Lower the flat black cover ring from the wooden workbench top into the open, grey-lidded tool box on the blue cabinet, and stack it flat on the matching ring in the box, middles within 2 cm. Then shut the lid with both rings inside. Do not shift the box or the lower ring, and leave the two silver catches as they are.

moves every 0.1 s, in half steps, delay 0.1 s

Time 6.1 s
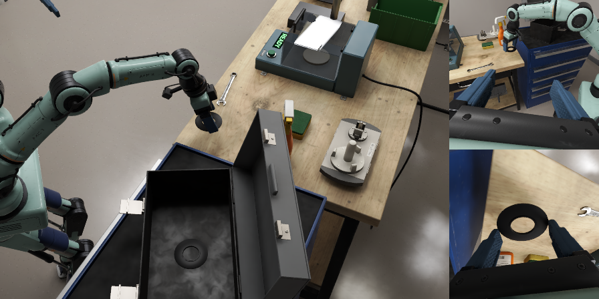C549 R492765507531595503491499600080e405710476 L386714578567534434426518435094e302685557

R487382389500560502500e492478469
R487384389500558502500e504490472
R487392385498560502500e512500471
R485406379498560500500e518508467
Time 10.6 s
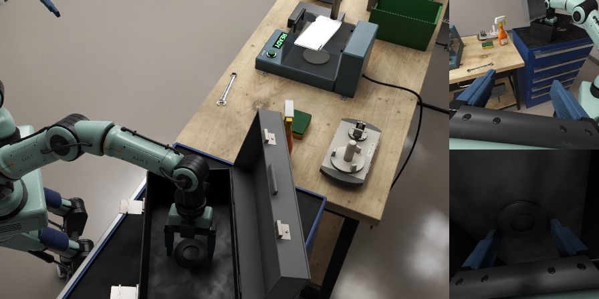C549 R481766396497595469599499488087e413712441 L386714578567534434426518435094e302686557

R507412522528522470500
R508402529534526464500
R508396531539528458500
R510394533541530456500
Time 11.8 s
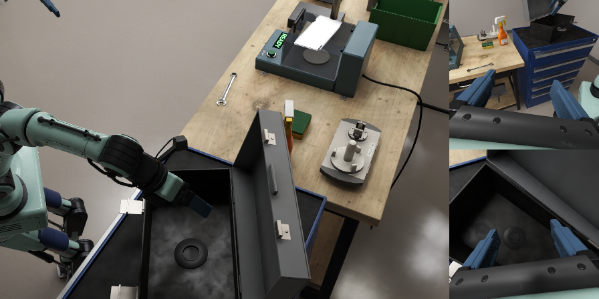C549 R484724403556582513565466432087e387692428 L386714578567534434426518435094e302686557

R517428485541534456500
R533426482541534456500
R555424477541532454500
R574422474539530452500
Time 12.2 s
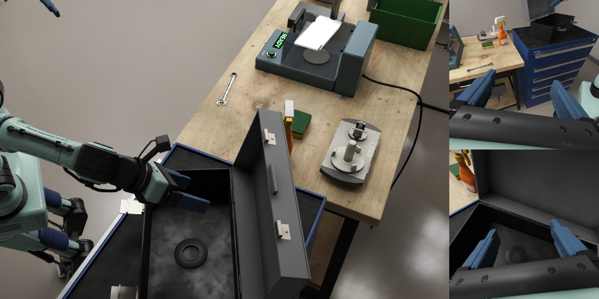C549 R488712401577561517542471414087e375688422 L385714578567534434426518435094e302686557

R586418471539528452500
R588416469537528452500
R584410469537528452500
R578408471537526454500e561526520
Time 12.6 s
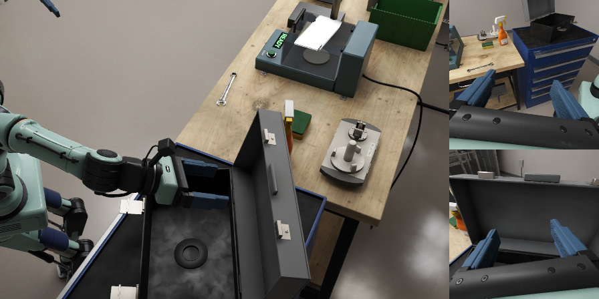C549 R501699397593535514521483404087e381689424 L386714578567534434426518435094e302686557

R574416476532522460500
R571432482526518468500
R569458490515512479500
R562480496
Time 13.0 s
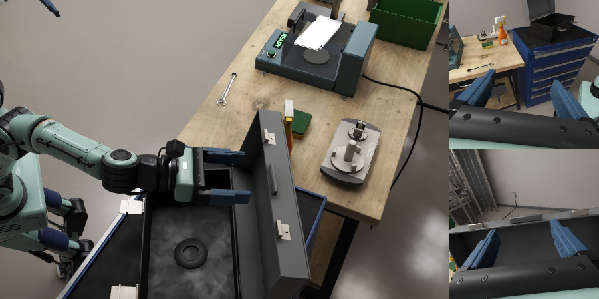C549 R513686393599513506506498400087e391694427 L386714578567534434426518435094e302686557

R550496501502502494500
R536504502
R520504503
hold
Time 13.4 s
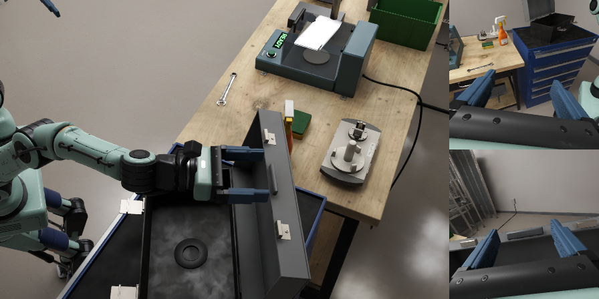C549 R521685392599509505505500400087e401702427 L386714578567534434426518435094e302686557

hold
hold
R510502501
R518504501
R524506501
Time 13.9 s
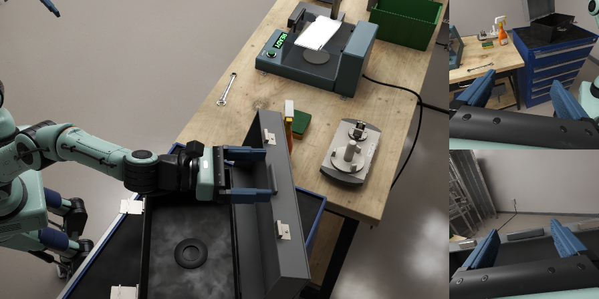C549 R521685393600509505505500400087e402703427 L386714578567534434426518435094e302685557

R524506499
R516504501
hold
hold
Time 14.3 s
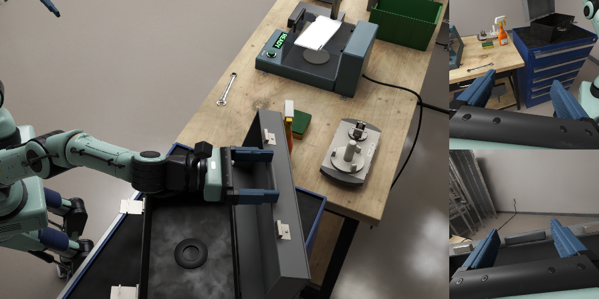C549 R525686393599509505505500400087e407709424 L386714578567534434426518435094e302686557

hold
R502500500500500500479
hold
hold
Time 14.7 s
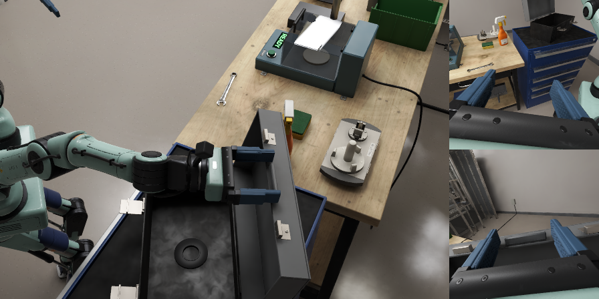C549 R526685393599509505505500400073e407709424 L386714578567534434426518435094e302685557

hold
R496498498
R490496497
R474492496
R452486497
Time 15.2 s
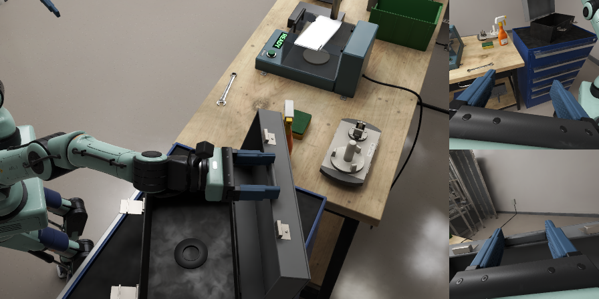C549 R525685393599509505505500400070e407709424 L386714578567534434426518435094e302686557

R428482496
R406484494
R390490493
R380496493
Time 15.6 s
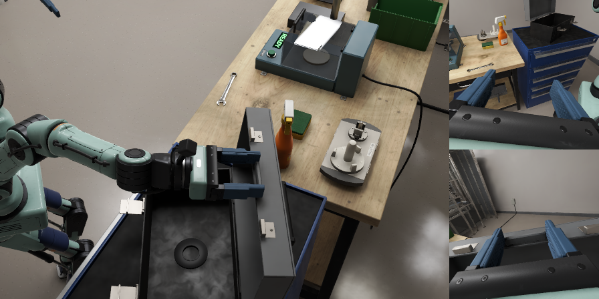C549 R516683392599509505505500400070e396698427 L386714578567534434426518435094e302686557

R378508493
R380520495
R382532495
R386542497500498502500e358504425
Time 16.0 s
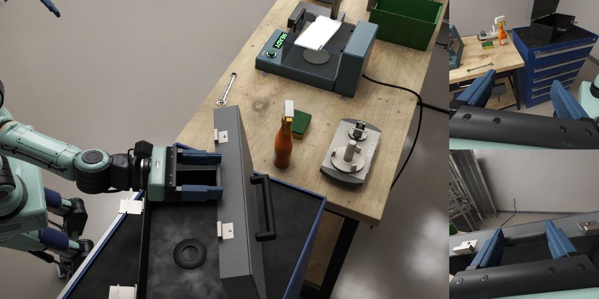C549 R497684391600509504504500400070e371687420 L386714578567534434426518435094e302685557

R390554497e368516432
R396562498e380528435
R404572496e388540435
R410582497e398554432
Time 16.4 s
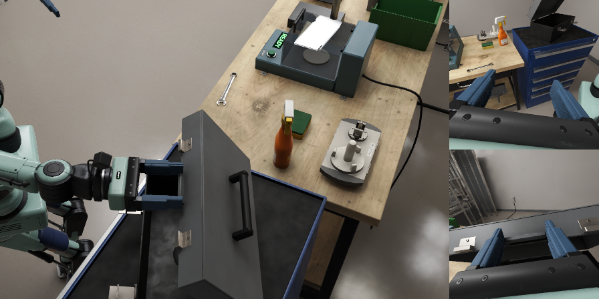C549 R479692390600509504504500400070e348689408 L386714578567534434426518435094e302685557

R418590497e408568426
R428598498
R438600498
R450600499
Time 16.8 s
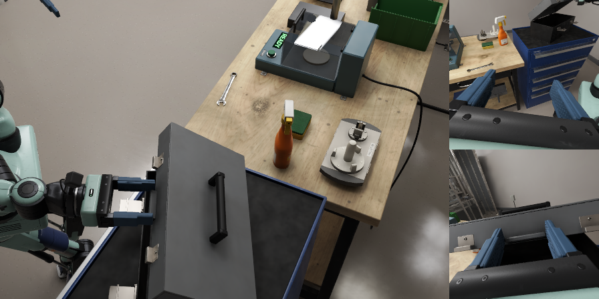C549 R465706390600509504504500400070e332700395 L385714578567534434426518435094e302686557

R462596500
R474590500
R484580501
R490568501
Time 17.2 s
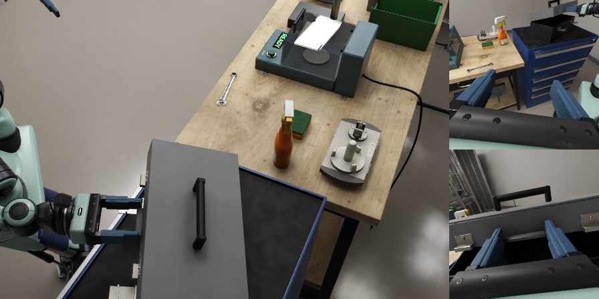C549 R457721389600509504504500400070e324716383 L385714578567534434426518435094e302686557

R494554502
R498540502
R500530500
R502518500
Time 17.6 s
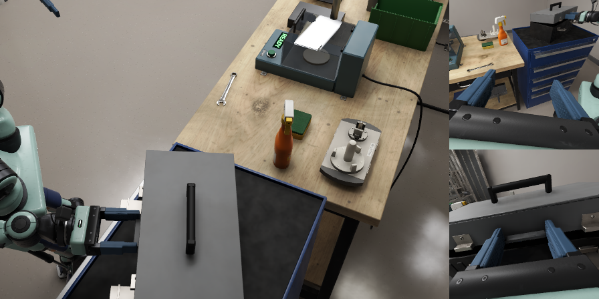C549 R455731389599509504504500400070e322727378 L386714578567534434426518435094e302686557

R502512500
R502508500
R502508500
R502506500
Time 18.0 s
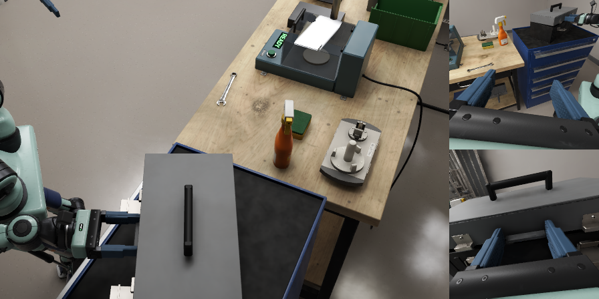C549 R455734389599510505505500400070e322729377 L386714578567534434426518435094e302686557

R502506500
R502506500
R502506500
R502506500
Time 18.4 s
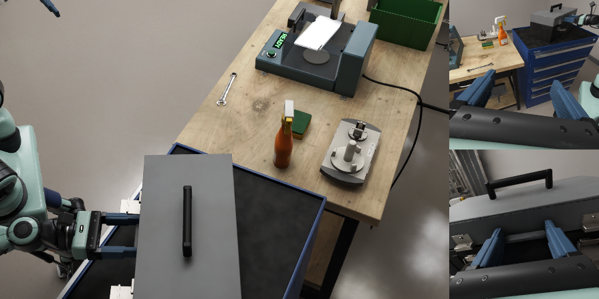C549 R455736389599510505505500400070e322731376 L386714578567534434426518435094e302686557

R502504500
hold
hold
R500498500
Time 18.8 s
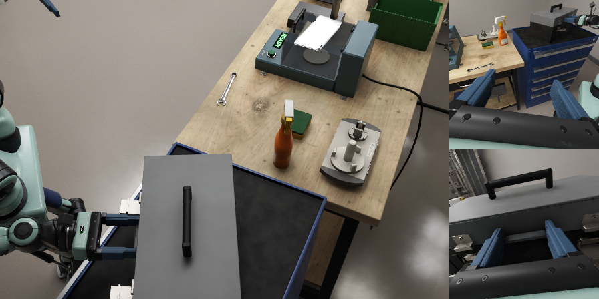C549 R455736389599509505505500400070e323732376 L385714578567534434426518435094e302685557

hold
hold
hold
hold
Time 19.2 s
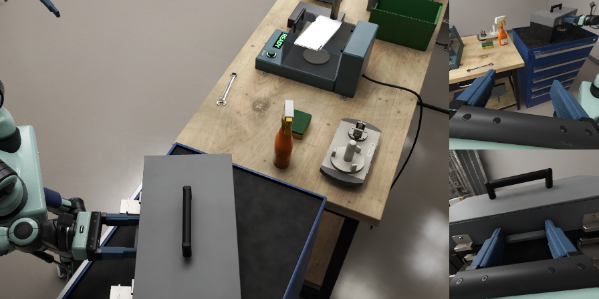C549 R455736389599510505505500400070e322732376 L386714578567534434426518435094e302686557

hold
hold
hold
R500498500500500500516
R500500500
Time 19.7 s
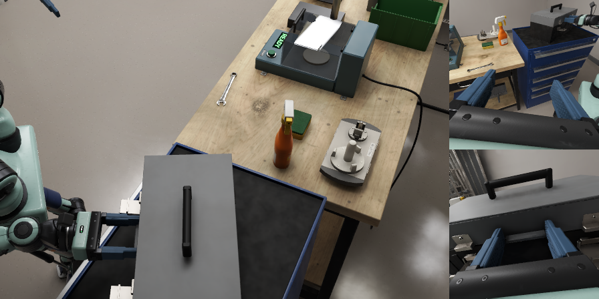C549 R455736389599510505505500400070e322731376 L386714578567534434426518435094e302686557

hold
R498502500
R498500500
R490488499500500502500
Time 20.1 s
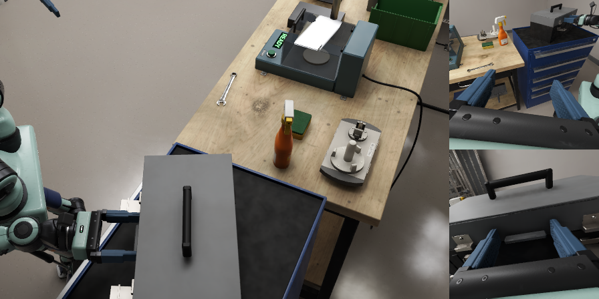C549 R455736390599510505505500400086e322731376 L386714578567534434426518435094e302685557

R484472499500500504504
R474452496499500510500
R470438496499500516500
R468430496499500522503
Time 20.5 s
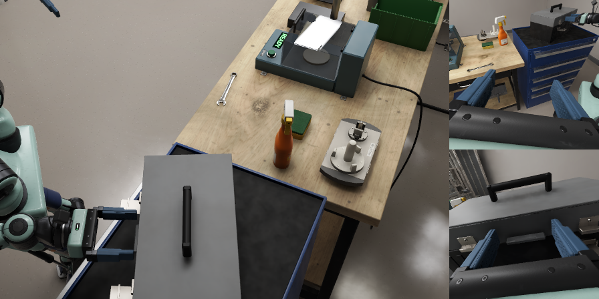C549 R453732389599512505505500400090e320724380 L386714578567534434426518435094e302686557

R470430498498500526500e513320683
R472434500498500530500e531354680
R474442498500500530500e537398649
R476452497500500526500e535436610
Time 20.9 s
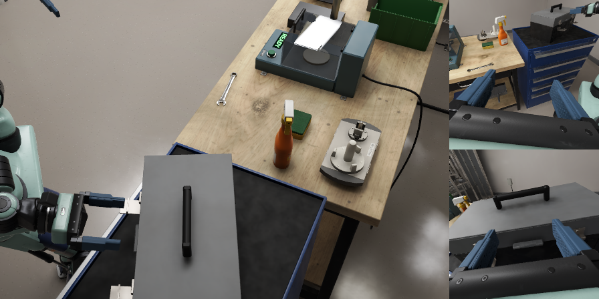C549 R447721389597525504505500400093e320695408 L386714578567534434426518435094e302685557

R482466497501500520500e526462572
R488480497
hold
hold
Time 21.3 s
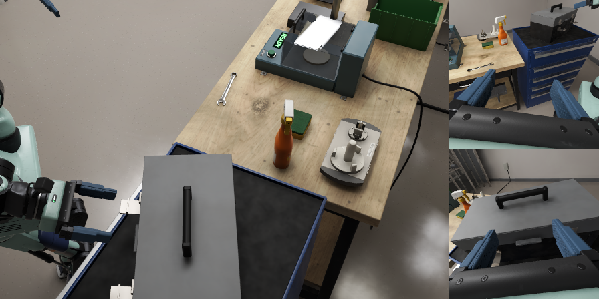C549 R444714389593537504505500400093e325686423 L386714578567534434426518435094e302686557

R500498500
hold
hold
hold
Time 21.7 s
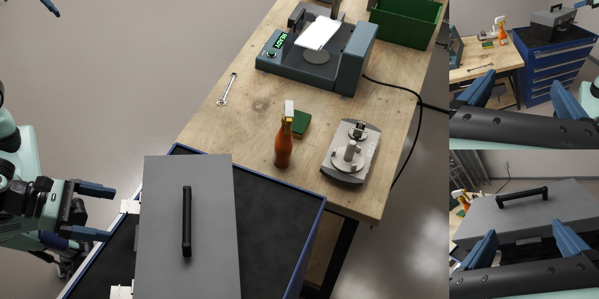C549 R444714389593537504505500400093e325686423 L386714578567534434426518435094e302685557

hold
hold
hold
hold
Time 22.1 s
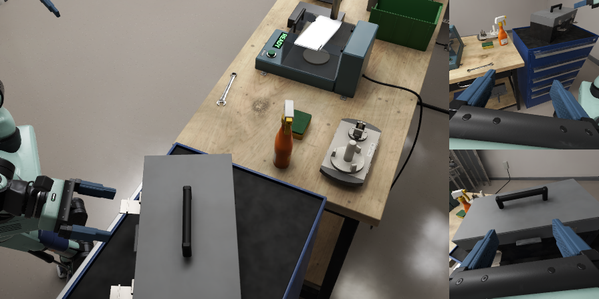C549 R444714389593537504505500400093e325686423 L386714578567534434426518435094e302685557

done
